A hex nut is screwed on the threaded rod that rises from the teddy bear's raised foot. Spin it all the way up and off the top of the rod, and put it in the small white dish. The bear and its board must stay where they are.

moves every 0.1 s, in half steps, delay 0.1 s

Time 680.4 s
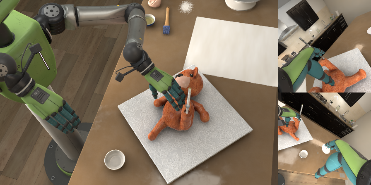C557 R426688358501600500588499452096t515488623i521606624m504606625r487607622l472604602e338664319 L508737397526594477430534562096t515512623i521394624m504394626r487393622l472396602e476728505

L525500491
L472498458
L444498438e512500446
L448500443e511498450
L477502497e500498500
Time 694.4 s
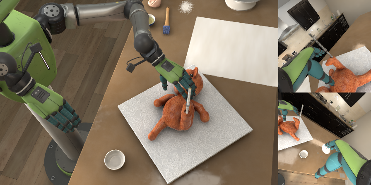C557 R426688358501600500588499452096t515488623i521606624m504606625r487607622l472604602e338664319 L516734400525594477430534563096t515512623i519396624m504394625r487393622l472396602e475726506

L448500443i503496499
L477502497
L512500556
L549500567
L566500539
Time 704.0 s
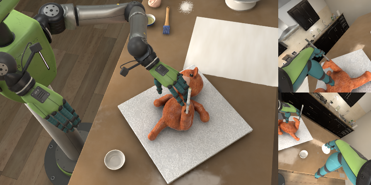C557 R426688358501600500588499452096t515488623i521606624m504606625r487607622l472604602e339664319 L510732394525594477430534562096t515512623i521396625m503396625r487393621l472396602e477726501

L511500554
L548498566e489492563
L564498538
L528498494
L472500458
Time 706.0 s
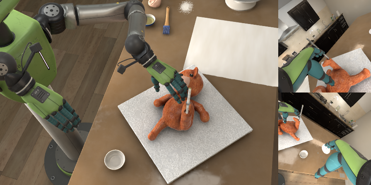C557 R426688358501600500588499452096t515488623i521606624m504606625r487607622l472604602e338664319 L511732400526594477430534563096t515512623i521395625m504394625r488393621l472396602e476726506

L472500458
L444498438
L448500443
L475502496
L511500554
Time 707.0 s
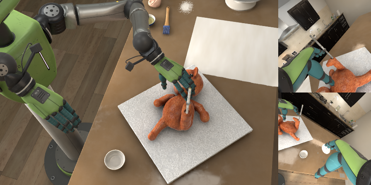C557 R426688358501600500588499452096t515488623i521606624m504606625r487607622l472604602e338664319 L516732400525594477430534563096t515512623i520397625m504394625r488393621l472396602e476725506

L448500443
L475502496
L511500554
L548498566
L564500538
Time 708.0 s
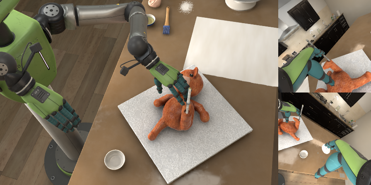C557 R426688358501600500588499452096t515488623i521606624m504606625r487607622l472604602e339664319 L510731394525594477430534562096t515512623i521396625m503397625r488393621l472396602e477726501

L511500554
L549498567
L564500538
L526500493
L472498458
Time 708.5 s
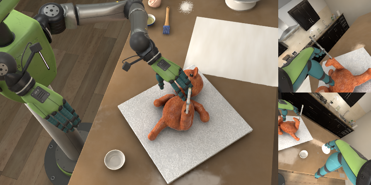C557 R426688358501600500588499452096t515488623i521606624m504606625r487607622l472604602e338664319 L515731401525594477430534563096t515512623i521395625m504394625r488393621l472396602e475726507

L446498439e511496447
L448500443
L475502496
L509500553
L548498566
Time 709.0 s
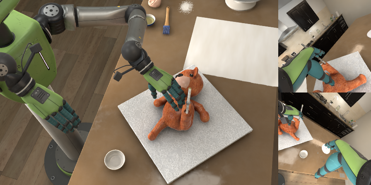C557 R426688357501600500588499452096t515488623i521606624m504606625r487607622l472604602e338664319 L507731392526594477430534563096t515512623i521395625m504394625r488393621l472396602e477726499

L564500538
L526500493
L475500457
L446498437e512498446
L448498443e510494452
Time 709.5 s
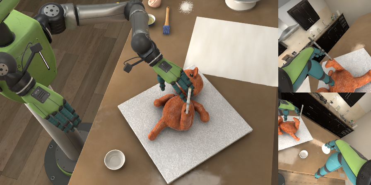C557 R426688358501600500588499452096t515488623i521606624m504606625r487607622l472604602e339664319 L513731397525594477430534563096t515512623i520397625m503394625r488393621l472396602e476726503

L475500496
L509500553
L548500566
L564500538
L526500493
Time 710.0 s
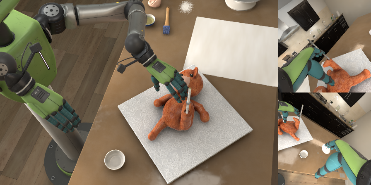C557 R426688358501600500588499452096t515488623i521606624m504606625r487607622l472604602e338664319 L511731400526594477430534563096t515512623i521395625m504394625r488393621l472396602e476725506

L474500459
L444498438
L448498443e508496451
L474502495
L511500554
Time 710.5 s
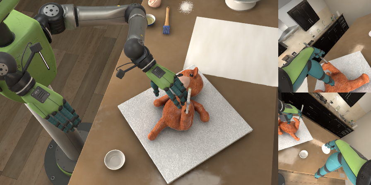C557 R426688358501600500588499452096t515488623i521606624m504606625r487607622l472604602e339664319 L507731391525594477430534562096t515512623i521395625m504394625r487394622l472396602e477726498

L549498567
L568500543
L548502517
L519500508
hold
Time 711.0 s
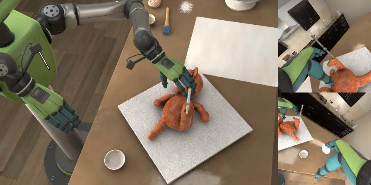C557 R426688357501600500588499452096t515488623i521606624m504606625r487607622l472604602e338664319 L517731402525594477430534563096t515512623i521395625m504394625r488393621l472396602e475725507

hold
L475498473
L451496449
L443498437e511496445
L449498445e510494452
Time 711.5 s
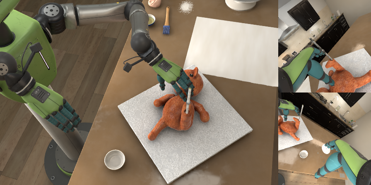C557 R426688358501600500588499452096t515488623i521606624m504606625r487607622l472604602e339664319 L513730397525594477430534562096t515512623i520398625m503394625r488393621l472396602e476726503

L477500497
L512500553
L548500566
L563500540
L528500494
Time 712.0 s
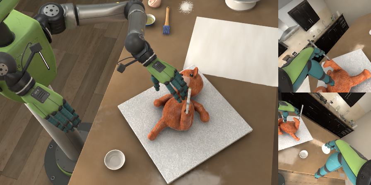C557 R426688358501600500588499452096t515488623i521606624m504606625r487607622l472604602e339664319 L511730400526594477430534563096t515512623i521395625m504394625r488393621l472396602e476725506

L475500457
L446500437e511498445
L446502442e510496449
L474500497e500498500
L511500554e492498552
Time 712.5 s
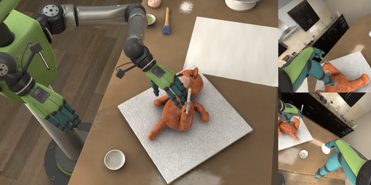C557 R426688358501600500588499452096t515488623i521606624m504606625r487607622l472604602e339664319 L507730391525594477430534562096t515512623i521395625m504394625r487394622l472396602e477725498

L550500565
L564500538
L526500493
L474498459
L444500438
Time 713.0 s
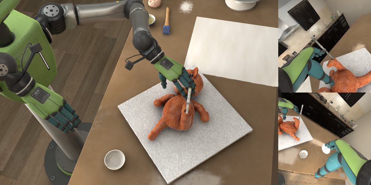C557 R426688358501600500588499452096t515488623i521606624m504606625r487607622l472604602e338664319 L516730400525594477430534562096t515512623i519396625m504394625r488393621l472396602e476725506

L446500439
L477500497
L511500554e492494555
L548500566e489492563
L563500537
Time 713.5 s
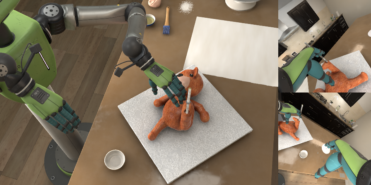C557 R426688358501600500588499452096t515488623i521606624m504606625r487607622l472604602e338664319 L508730397526594477430534563096t515512623i521395625m504394625r488393621l472396602e476725503

L526500493
L474498459
L444498438
L448500443
L474502495
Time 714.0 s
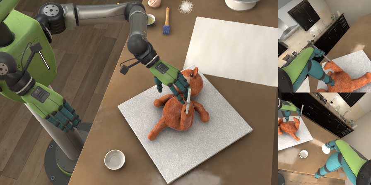C557 R426688358501600500588499452096t515488623i521606624m504606625r487607622l472604602e339664319 L510729394525594477430534562096t515512623i521396625m503397625r488393621l472396602e477725500

L510500551e491494554
L549498567
L565498541
L526500493
L472500455
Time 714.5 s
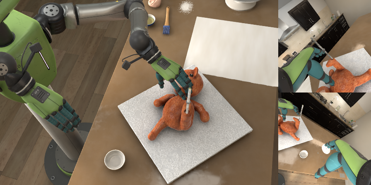C557 R426688358501600500588499452096t515488623i521606624m504606625r487607622l472604602e339664319 L515729401525594477430534563096t515512623i521395625m504394625r488393621l472396602e476725507

L443500437
L445502441
L477500497
L512500556e492494555
L549500567e489492563
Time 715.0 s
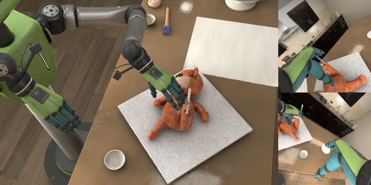C557 R425688357501600500588499452096t515488623i521606624m504606625r487607622l472604602e338664319 L506729392526594477430534563096t515512623i521395625m504394625r488393621l472396602e477726498

L563500537
L525500491
L474498456
L444498438
L448500443
